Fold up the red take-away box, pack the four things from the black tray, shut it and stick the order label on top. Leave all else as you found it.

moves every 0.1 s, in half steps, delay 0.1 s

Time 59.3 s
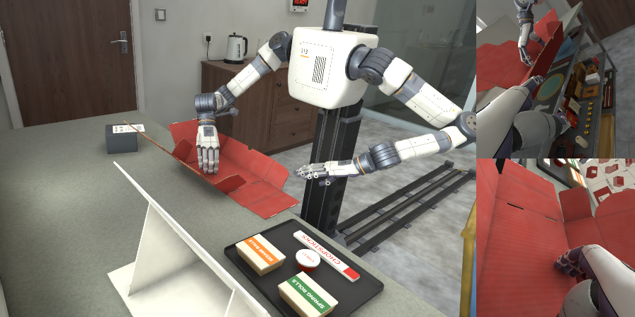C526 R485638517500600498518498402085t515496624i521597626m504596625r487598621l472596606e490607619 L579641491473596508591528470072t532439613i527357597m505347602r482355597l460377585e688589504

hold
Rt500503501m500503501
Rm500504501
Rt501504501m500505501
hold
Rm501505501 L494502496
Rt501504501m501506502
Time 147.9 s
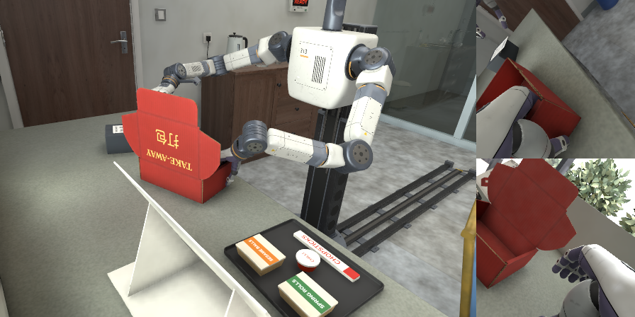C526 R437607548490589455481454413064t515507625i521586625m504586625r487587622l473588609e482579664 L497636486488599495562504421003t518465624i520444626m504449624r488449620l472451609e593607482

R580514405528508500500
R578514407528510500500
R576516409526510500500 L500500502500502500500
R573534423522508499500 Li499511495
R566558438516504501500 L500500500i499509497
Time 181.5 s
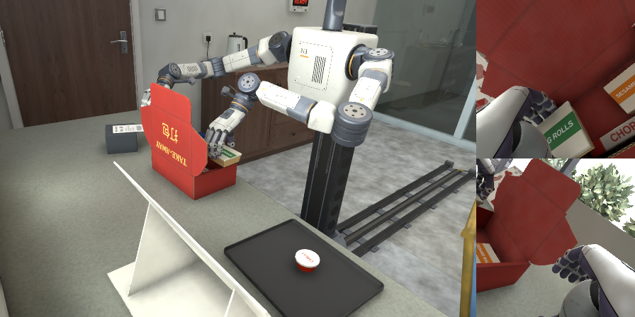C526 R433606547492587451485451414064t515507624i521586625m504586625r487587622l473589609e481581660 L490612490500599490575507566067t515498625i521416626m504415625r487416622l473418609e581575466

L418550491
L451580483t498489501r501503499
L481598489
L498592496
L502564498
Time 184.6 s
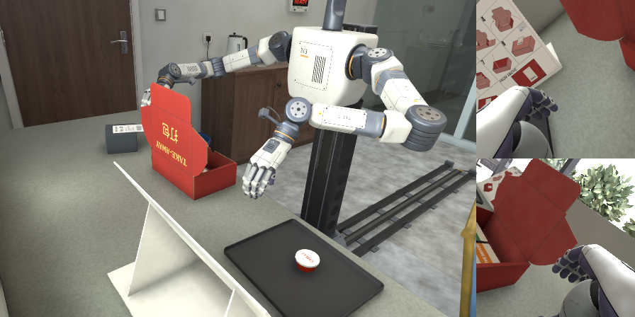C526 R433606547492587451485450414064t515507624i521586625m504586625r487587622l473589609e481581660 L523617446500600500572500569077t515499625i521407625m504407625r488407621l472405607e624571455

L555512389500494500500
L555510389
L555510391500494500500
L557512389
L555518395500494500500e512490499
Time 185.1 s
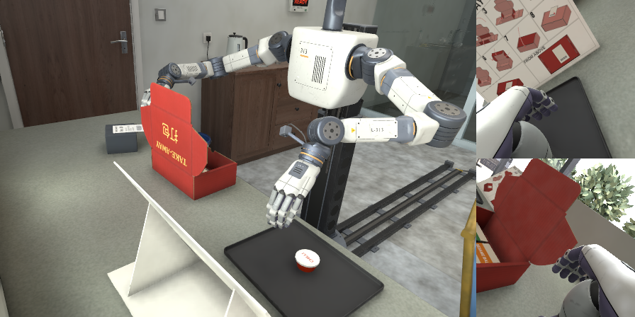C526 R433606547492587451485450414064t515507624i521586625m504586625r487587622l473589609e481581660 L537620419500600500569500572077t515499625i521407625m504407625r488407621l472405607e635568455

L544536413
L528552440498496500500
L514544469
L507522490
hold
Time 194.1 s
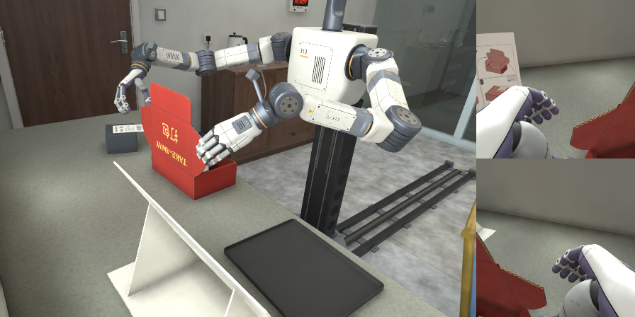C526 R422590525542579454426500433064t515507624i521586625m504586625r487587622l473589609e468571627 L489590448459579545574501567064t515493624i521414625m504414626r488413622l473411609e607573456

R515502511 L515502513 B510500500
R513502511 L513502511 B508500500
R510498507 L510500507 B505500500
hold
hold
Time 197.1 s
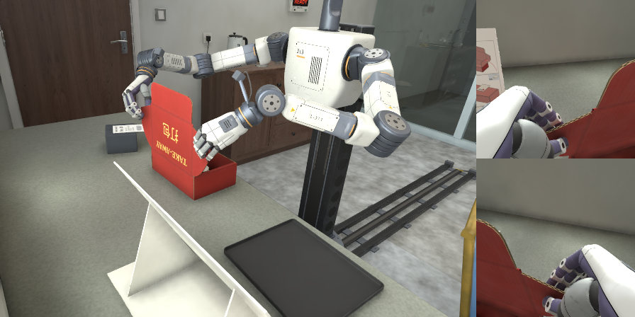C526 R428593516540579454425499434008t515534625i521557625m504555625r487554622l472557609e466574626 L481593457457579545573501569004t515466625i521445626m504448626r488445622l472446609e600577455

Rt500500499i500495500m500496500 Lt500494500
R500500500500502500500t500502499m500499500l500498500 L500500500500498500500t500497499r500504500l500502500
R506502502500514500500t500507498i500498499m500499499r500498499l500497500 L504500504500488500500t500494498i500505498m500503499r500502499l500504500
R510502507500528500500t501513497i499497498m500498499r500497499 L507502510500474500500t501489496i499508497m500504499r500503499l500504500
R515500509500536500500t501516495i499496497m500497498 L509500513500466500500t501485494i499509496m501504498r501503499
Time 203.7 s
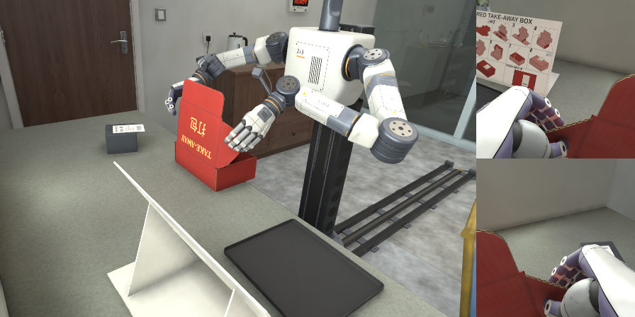C526 R454595535497576435400494498017t515531624i521563625m504563625r488564621l473566609e471576648 L500595476436576512524506597018t515470624i521437626m504437625r487436622l472434609e608581456

R494504588502498498500 L584506475500504500500e605470487
R502506586504492498500i500502500 L585504483500506498500
R520512563508482499500 L568512504501516492500i500499500
R535518540514472497500 L548518525499528486500
R547520521516464497500 L531520542499536482500
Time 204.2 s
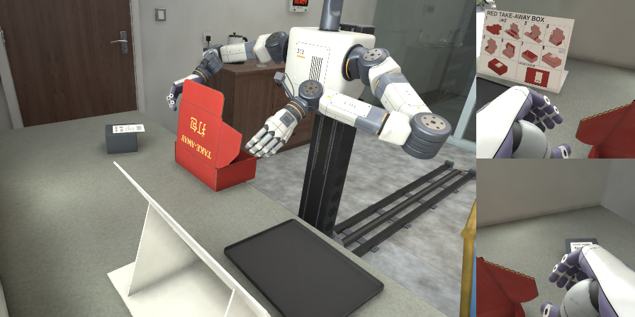C526 R454597552501577437400495492029t515525624i521569625m504569625r488570621l473572609e478567668 L517597473438577515529505595029t515475624i521431626m504431625r487430622l473428609e628575454

R551520513518462497500 L525522550497538482500
R556524502516462499500 L512522557497538484500
R563526488516462501500 L502526566495538484500
R570532464516462505500 L481530577493538486500
R576534447514462507500e472538442 L466536586491538487500e424528499
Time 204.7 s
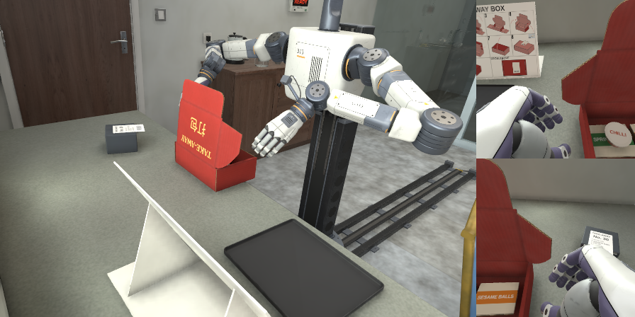C526 R468603555519585451407499462029t515525624i521569625m504569625r488570621l473572609e480564672 L523603486456585529557502582030t515476624i521431626m504431625r487430622l473428609e632573454

R582538437514462507500 L456538591491538489500
R582536435514462507500 L456536595489538489500
R584536435511462509500 L456536597489538489500
R578534439512464507500 L460534590491534491500
R551524459508476505500 L472522558494522496500
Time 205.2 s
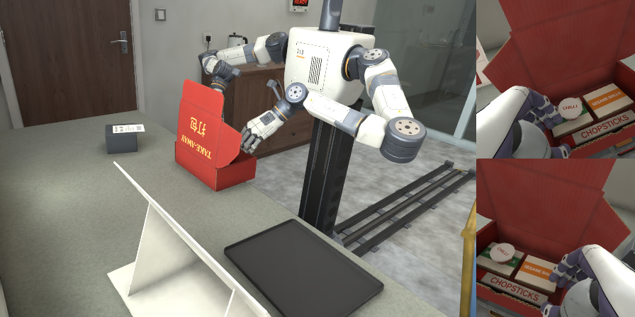C526 R488611541526591469424499435029t515525624i521569625m504569625r488570621l473572609e473575654 L514612508475591532580501559030t515476624i521431626m504431625r487430622l473428609e611581455

R523510481 L488508525498510498500
Le494492498
hold
hold
hold
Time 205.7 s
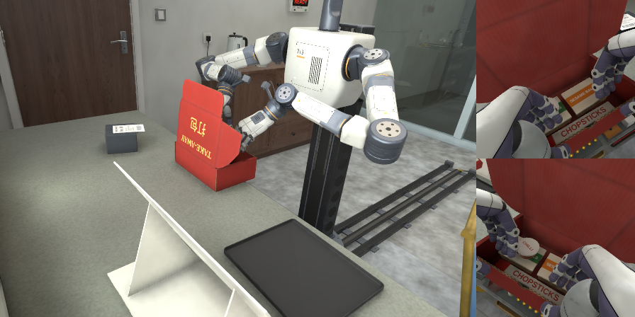C526 R495615537527593475432500427029t515525624i521569625m504569625r488570621l473572609e471579646 L511615516481593532586500551030t515476624i521431626m504431625r487430622l473428609e603583457

R500522500 L500524500
R500544502 L502546502
R498556500e510516507 L500556500
R490548493 L493548491
R479532483 L477532480
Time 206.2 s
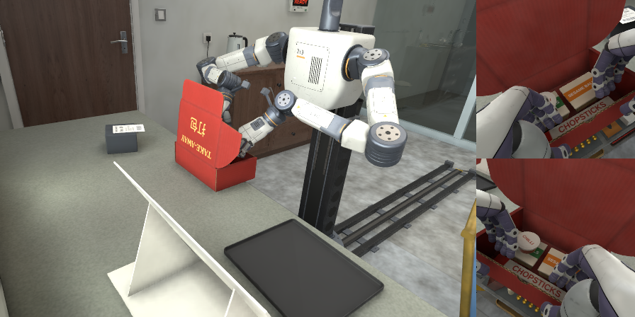C526 R494621537528593475432500427029t515525624i521569625m504569625r488570621l473572609e473581647 L511621516481593532586500551030t515476624i521431626m504431625r487430622l473428609e605586458

R468518474 L468518472
R460506467 L460504467
R456502465 L456500465
R456500465 L454500465
R456498465 L456500465e478486497
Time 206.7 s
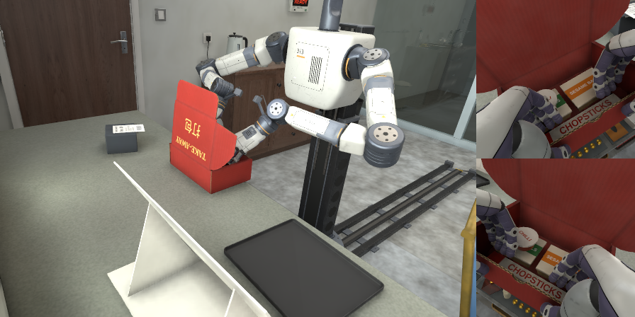C526 R487626531528593475432500427030t515524624i521569625m504569625r488570621l473572609e472583643 L504626510481593532586500551031t515476624i521431626m504431625r487430622l473428609e603586459

R458498465 L456500465t500499500
R458500467 L458500465
R464500470 L462500469
R471496478e493490482 L471496476t500498500
R490478493 L491478491
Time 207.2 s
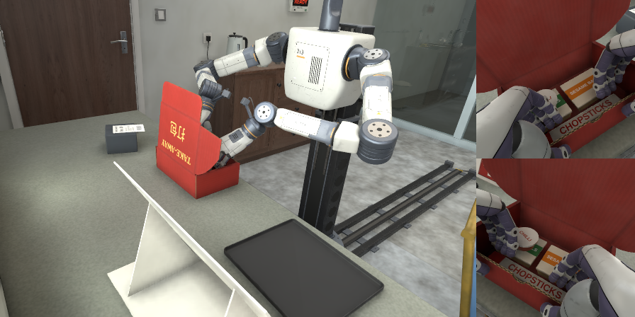C526 R477626523528593475432500427030t515524624i521569625m504569625r488570621l473572609e470582636 L493626502481593533586500551031t515477625i521431626m504431625r487430622l473428609e598584458

R501454510 L510456501
R494434526498508500500 L523434491502494502500
R474424534494516498500 L526426470504486504500t500501500
R453436543492526495500 L528434442506476506500t500501500
R439454548490532493500 L531454426508470507500e555474480
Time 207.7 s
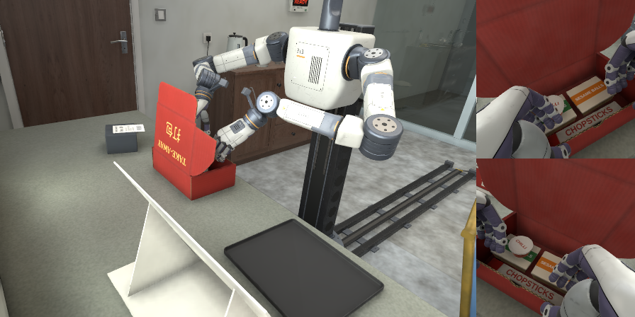C526 R474614525527592472428499431029t515524624i521569625m504569625r488570621l473572609e469577639 L495615498478592533584501554029t515475625i521431626m504431625r487430622l473428609e600579456

R431468552490534493500 L534466416509466509500
R430470554490536493500e510474557 L533468418509466509500
R433470552488536493500 L533468418509466509500
R435468548488536493500 L531470422509466509500
R437472538488536495500 L519470425507464510500
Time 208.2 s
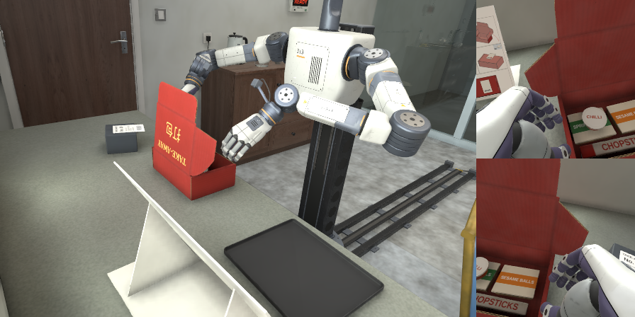C526 R458605537521588457411499454029t515524624i521569625m504569625r488570621l473572609e471571652 L502605479463588531566501575030t515476625i521431626m504431625r487430622l473428609e614574453

R440472524486536497500 L504472434505464512500
R450476505486534499500 L488476445505466514500
R454476491484534501500 L477478452503468516500
R459478479484534501500 L469476458503468516500
R463480478484532503500 L466478462501468516500e468508502
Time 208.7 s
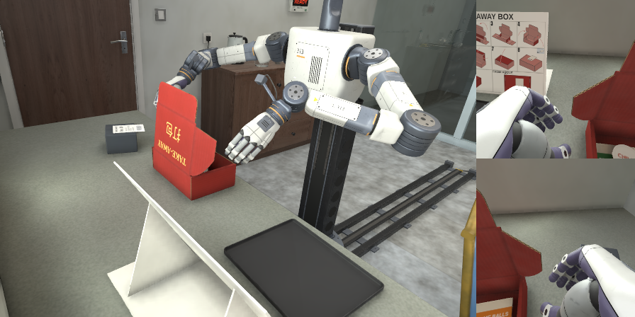C526 R444598541509581443402498482029t515524624i521569625m504569625r488570621l473572609e472571655 L502598463446581523542503591030t515476625i521431626m504431625r487430622l473428609e618574453

R477486484490520501500 L478486474501478510500e478504501
L489494489
R498498498498502500500
hold
hold
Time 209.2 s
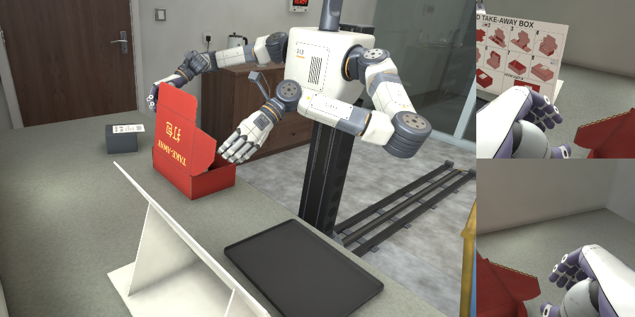C526 R438595537499577436400496497029t515524624i521569625m504569625r488570621l473572609e471574651 L497595458438577515527504596030t515476625i521431626m504431625r487430622l473428609e613576453

R499500482502498500500t500505500i500496500m500495500r500495500l500495500 L477502511500502500500t500494500i500506500m500505500r500506500l500505500
R496500466 L453500521500504500500
R495500454500496500500i500495500m500495500e487504457 L436500528500504500500t500494500i500506500m500505500r500506500l500505500
R493500453500496500500t500504500i500495500m500495500r500495500l500495500 L440502524500504500500t500495500i500506500m500505500r500506500l500505500
R493498453500496500500t500503500i500495500m500495500l500494500 L463500518t500496500i500506500m500505500r500506500l500505500
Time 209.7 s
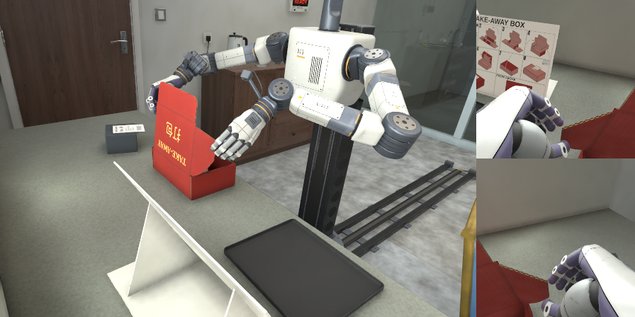C526 R438595532500577436400496496021t515529624i521565625m504564625r488565621l473567609e470575646 L490595461438577516529504596020t515470625i521436626m504435625r487436622l473433609e606577454

R495498456500496500500t500503500i500495500m500495500r500495500 L486498507t500495500i500506500m500505500r500506500l500505500
R498498470t500503500i500495500m500495500r500495500l500494500 Lt500495500i500506500m500505500r500506500l500505500
Rt500504500i500495500m500495500r500495500l500494500 Lt500495500i500506500m500505500r500506500l500505500
Rt500504500i500495500m500495500r500495500l500494500 Lt500495500i500507500m500505500r500506499l500505500
Rt500504500i500495500m500495500r500495500l500494500 Lm500505500r500501499l500505500
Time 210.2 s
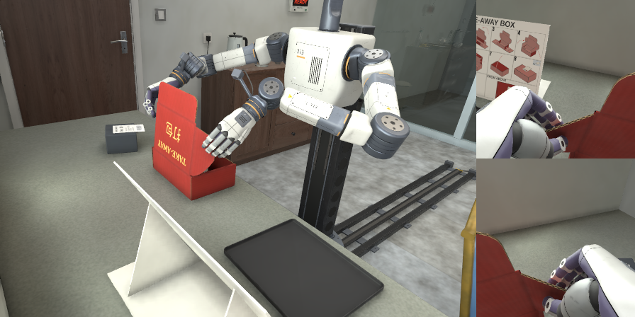C526 R437594523502577436400496493009t515533624i521558625m504557625r488558622l472559610e468576638 L485595463438577516530504595005t515464625i521445626m504443626r487444622l473441609e601578455

Rt500504500i500495500m500495500r500495500 Lt500498499i500502499m500501500r500502499l500507500
R502500500500502500500t499504500i500496500r500495500 L500502502500498500500t501492497i499504498m500501499l500507500
R512502499500514500500t500504499i500498499m500499499r500494500l500496500 L503502510500484500500t501485495i499507497m500502498r501502499
R524502500500530500500t501510496i500496498m500498498r500498499 L505502520502468500500t502481493i499509496m500503498r501503499l500502500
R532504498498540498500t502517493i500494496m500497497r500497499 L504502528502460500500e451514519
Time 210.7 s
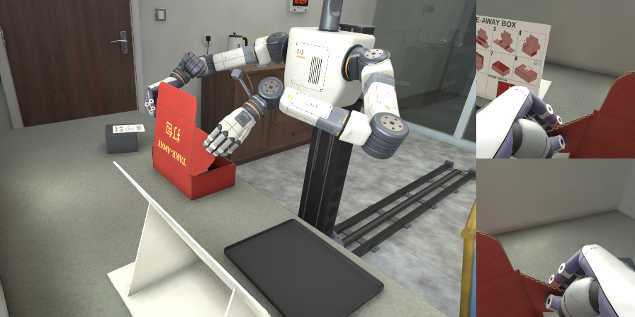C526 R437594524500577436400496496001t515536625i521551626m504552626r487552622l472552610e468576637 L485595464437577514527504596000t515462624i521448625m504446625r487446622l472450609e600579456

R532504496498544498500i499492497m500496498r500497499 L502504530502458502500i499511496m500504498l500501500e442512522
R533504490498542498500i499491497m500495498r501497499l500499499 L500504532502458502500
R531502488498538500500i499490496r501497499 L496502532502462500500t501484494
R523502489498526500500r501497499 L494502524502474500500
Ri499489495r500498499
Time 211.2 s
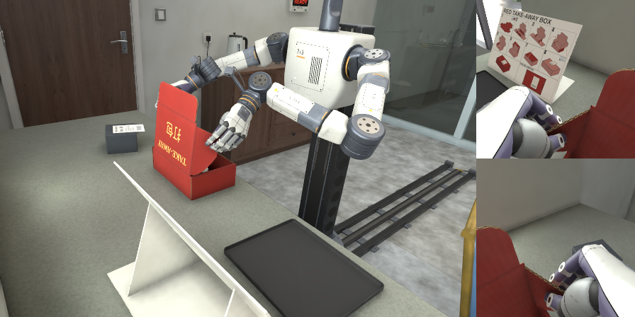C526 R444595523479576439404497529000t516539623i521553626m504552625r488550622l472549609e469582625 L486595469435576494494503600000t515460624i521447626m504447625r488447621l472451609e587582461

L498502506500498500500i499513494
hold
hold
R511500487t500513496i500491497m500497499 L491500513t501486495i501511496
R522500477t500511496i500492497 L482500525t501488496
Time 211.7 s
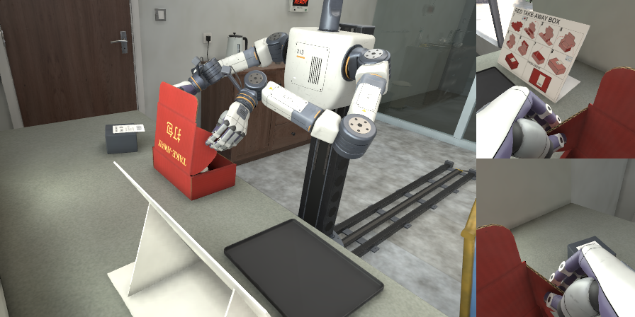C526 R445595523475576439406497535000t516539623i521553625m504551625r488549621l472549609e469583622 L486595471436576490488503599000t515460624i519447626m504447625r488448621l473451609e584583463

R526500468t499510497m500498499e500498466 L476500533t501489496i500511496m500502499
R524500467 L472500530t499489496i499511496
R518502473t496509497m501500500 L478500523t497490496
R513502481500496498500t495507497 Lt496492497
R511502485500494498500 L489502511502506500500t495492497
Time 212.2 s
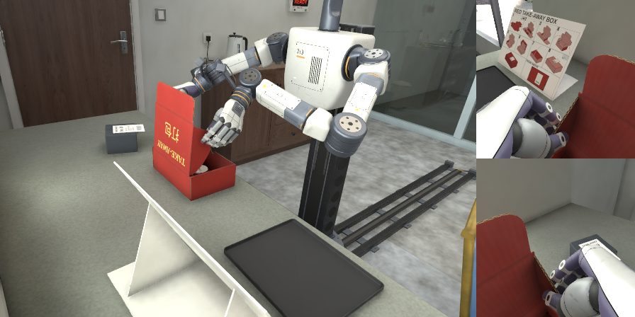C526 R448595518474576440407497536001t519540624i521560627m504552625r488548621l472549609e469583616 L482595475436576489486503599000t519459624i521441628m504448624r488449621l473451609e578583466

R509502489m500498499 L491502509
Rt494506498 Lt494492497
Lt494493497
R516510495496494502500t493506498 L499510516500506504500
R526518502494494506500 L509520523497506508500
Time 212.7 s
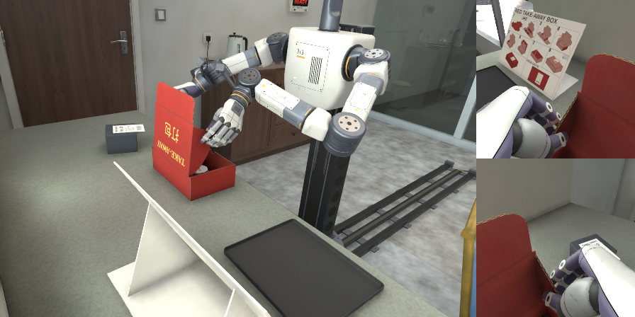C526 R448595518474576441407497537002t518539624i521560627m504552625r488548621l472549609e469583615 L482595475436576488486503599001t518460624i521440628m504448624r488449621l473451609e578583466

R534526508491492507500 L518528529493508512500t493493498e524518498
R536532508491492509500 L520532529493508512500
R534536508491494509500 L518536527493508510500
R532538506491494507500 L514540527495506510500
R530542506493492508500 L512544525495506510500
